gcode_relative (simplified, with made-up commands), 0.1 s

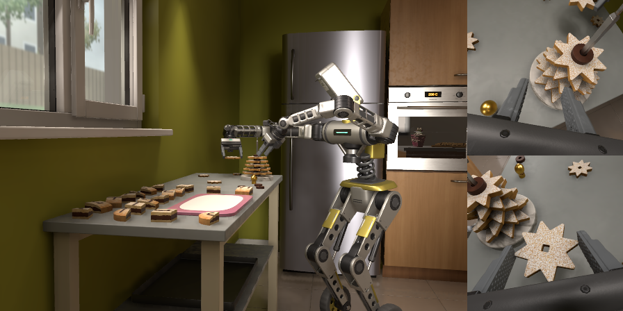R 466 -464 937, 31 69 -65, 91 -41 0, 86. L 460 -197 963, 15 -67 -72, -97 -22 0, 46. Base. Camera 1834 1615 1072, -55 -83 -5, -83 55 1

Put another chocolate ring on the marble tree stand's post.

T1 G91 G1 X-5.6 Y9.4 Z20.3 A-0.1 B0.0 C-0.7 S83.1
T2 G91 G1 X13.2 Y17.7 Z-6.3 A-0.7 B-0.2 C1.3 S46.3
